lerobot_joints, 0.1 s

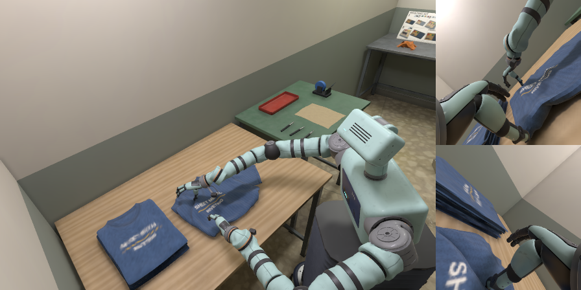R joints 78 35 -64 52 36 -36 66, 793 -168 63, 44 3 -90, 89 9 44, 72, tips 13 -4 104, 18 80 105, 4 80 106. L joints 76 46 -76 90 17 -20 74, 631 2 69, 39 -39 -83, -59 59 -55, 69, tips 13 1 105, 18 -80 105, 4 -80 106. Torso joints 188. Base. Camera 519 679 1027, 9 -79 -61, -100 -6 -7
{"right_j1.pos": 78.2, "right_j2.pos": 35.5, "right_j3.pos": -63.5, "right_j4.pos": 52.3, "right_j5.pos": 35.8, "right_j6.pos": -36.1, "right_j7.pos": 66.1, "right_grip.pos": 89, "right_thumb_x.pos": 13.4, "right_thumb_y.pos": -4.3, "right_thumb_z.pos": 103.5, "right_index_x.pos": 17.7, "right_index_y.pos": 79.8, "right_index_z.pos": 105.2, "right_middle_x.pos": 3.5, "right_middle_y.pos": 79.9, "right_middle_z.pos": 105.6, "left_j1.pos": 76.4, "left_j2.pos": 45.5, "left_j3.pos": -75.6, "left_j4.pos": 90.4, "left_j5.pos": 17.0, "left_j6.pos": -20.2, "left_j7.pos": 74.0, "left_grip.pos": 85, "left_thumb_x.pos": 12.5, "left_thumb_y.pos": 1.4, "left_thumb_z.pos": 104.6, "left_index_x.pos": 17.8, "left_index_y.pos": -80.0, "left_index_z.pos": 105.3, "left_middle_x.pos": 3.5, "left_middle_y.pos": -79.6, "left_middle_z.pos": 105.6, "t1.pos": 188.4, "forward.pos": 0.0, "left.pos": 0.0, "turn_left.pos": 0.0}

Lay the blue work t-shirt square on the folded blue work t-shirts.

{"right_j1.pos": 78.9, "right_j2.pos": 38.9, "right_j3.pos": -63.5, "right_j4.pos": 57.2, "right_j5.pos": 41.7, "right_j6.pos": -39.6, "right_j7.pos": 64.3, "right_grip.pos": 85, "right_thumb_x.pos": 12.4, "right_thumb_y.pos": -0.9, "right_thumb_z.pos": 104.3, "right_index_x.pos": 17.3, "right_index_y.pos": 80.3, "right_index_z.pos": 105.5, "right_middle_x.pos": 3.1, "right_middle_y.pos": 80.4, "right_middle_z.pos": 105.6, "left_j1.pos": 80.3, "left_j2.pos": 46.8, "left_j3.pos": -77.7, "left_j4.pos": 93.9, "left_j5.pos": 23.2, "left_j6.pos": -26.3, "left_j7.pos": 76.1, "left_grip.pos": 85, "left_thumb_x.pos": 12.2, "left_thumb_y.pos": 1.4, "left_thumb_z.pos": 104.6, "left_index_x.pos": 17.9, "left_index_y.pos": -80.0, "left_index_z.pos": 105.3, "left_middle_x.pos": 3.2, "left_middle_y.pos": -79.6, "left_middle_z.pos": 105.8, "t1.pos": 188.5, "forward.pos": 0.1, "left.pos": 0.0, "turn_left.pos": 0.0}
